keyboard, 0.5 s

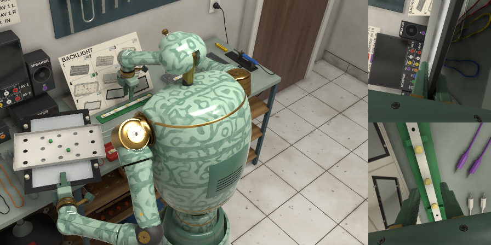R -191 1233 1538, -1 100 0, 63 0 -77, 34. L -377 1203 998, -30 0 96, -1 100 0, 7. Base. Camera 1314, 4 67 74, 100 -6 0

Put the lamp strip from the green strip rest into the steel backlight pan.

R> a1 w3 L> r1 x7
